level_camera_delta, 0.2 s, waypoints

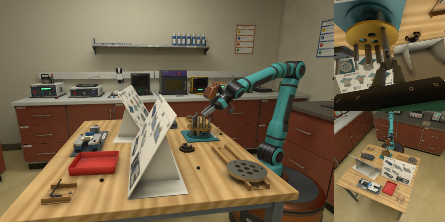R 206 272 1074, -79 57 -22, 27 0 -96, 18. Base. Camera 1262, 0 23 97, 100 0 0

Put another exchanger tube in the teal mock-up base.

R501525500500500500491 B500500500
